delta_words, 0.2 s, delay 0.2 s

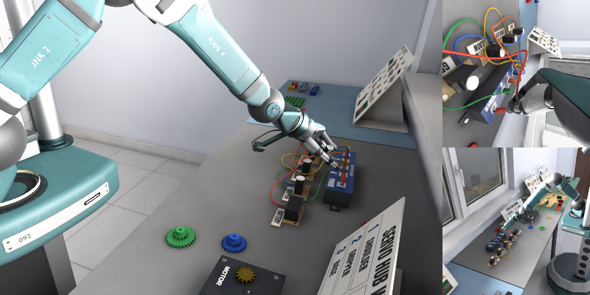R 270 357 656, 63 70 -35, 49 -1 87, 0, tips 13 41 126, 17 49 125, 6 45 62. Base. Camera 452, 0 44 90, 100 -1 0

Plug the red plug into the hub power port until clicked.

R right 1 up 6 away 1 tipaway 0t503519494i503486494m500500500
